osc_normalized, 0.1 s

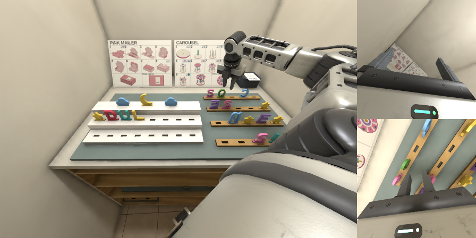R 390 -600 133, 4 -31 -95, -99 -12 0, 28. L 458 84 763, 83 -54 -14, -38 -74 56, 110. Base. Head -38 44. Camera 105 -51 436, 57 -44 -69, -62 -79 0

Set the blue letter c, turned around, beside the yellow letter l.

[-0.051, -0.157, -0.036, -0.027, 0.011, -0.211, 0.49, 0.000, 0.000, 0.000, 0.000, 0.000, 0.000, -1.00, 0.000, 0.000, 0.000, 0.000, 0.000]
